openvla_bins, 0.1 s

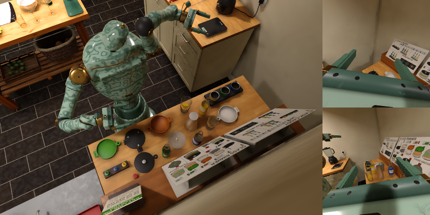R -187 39 1117, 98 -18 10, 20 86 -47, 110. L 260 -487 1224, 95 32 0, -31 90 -31, 110. Base. Camera 1444, 0 -44 -90

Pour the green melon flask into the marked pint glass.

135 128 125 131 138 123 255 128 128 128 128 128 128 255 128 128 128
